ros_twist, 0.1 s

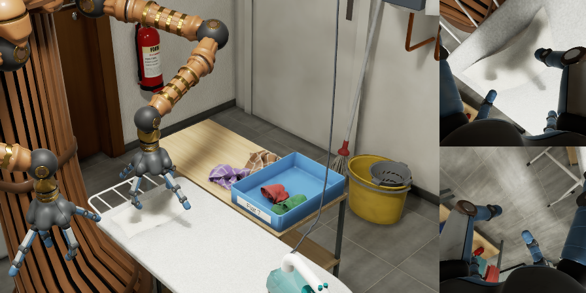R 348 -506 997, 0 0 -100, 95 -31 0, 66, tips 0 -43 179, 146 0 157, 0 43 179, -146 0 157. L 455 -122 950, 0 0 -100, 30 95 0, 120, tips 0 70 179, 146 0 157, 0 -69 179, -146 0 158. Base. Camera 1269 -1575 2124, -32 80 -52, 93 36 -2

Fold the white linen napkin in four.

right_twist: {linear: {x: 0.000, y: 0.000, z: 0.000}, angular: {x: 0.00, y: 0.00, z: 0.00}}
right_gripper: {position: 0.066}
right_thumb: {thumb_x: 0.000, thumb_y: 0.000, thumb_z: 0.000}
right_index: {index_x: 0.000, index_y: 0.000, index_z: 0.000}
right_middle: {middle_x: 0.000, middle_y: 0.000, middle_z: 0.000}
right_ring: {ring_x: 0.000, ring_y: 0.000, ring_z: 0.000}
left_twist: {linear: {x: -0.004, y: -0.020, z: -0.015}, angular: {x: 0.04, y: 0.04, z: -0.48}}
left_gripper: {position: 0.120}
left_thumb: {thumb_x: 0.000, thumb_y: 0.000, thumb_z: 0.000}
left_index: {index_x: 0.000, index_y: 0.000, index_z: 0.000}
left_middle: {middle_x: 0.000, middle_y: 0.000, middle_z: 0.000}
left_ring: {ring_x: 0.000, ring_y: 0.000, ring_z: 0.000}
cmd_vel: {linear: {x: 0.000, y: 0.000}, angular: {z: 0.00}}
